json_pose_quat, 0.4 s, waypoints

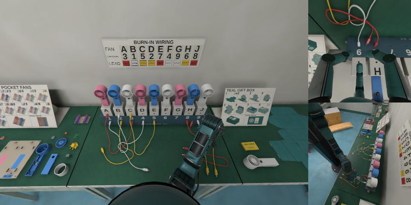R 539 -297 134, 68 0 -74, 36 87 33, 37, tips 0 -27 152, 23 14 152, -22 13 152. Base. Head 0 46. Camera 110 0 757, 70 0 -72, 0 -100 0
{"arm": {"position": [0.539, -0.297, 0.134], "rotation": [0.351, 0.234, 0.902, 0.093], "gripper": 0.037, "thumb": [0.000, -0.027, 0.152], "index": [0.023, 0.014, 0.152], "middle": [-0.022, 0.013, 0.152]}, "base": [0.000, 0.000, 0.000], "head": [0.001, 0.798]}

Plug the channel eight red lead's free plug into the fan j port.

{"arm": {"position": [0.505, -0.280, 0.125], "rotation": [0.116, 0.248, 0.961, 0.033], "gripper": 0.033, "thumb": [0.000, -0.025, 0.152], "index": [0.022, 0.013, 0.152], "middle": [-0.022, 0.012, 0.153]}}
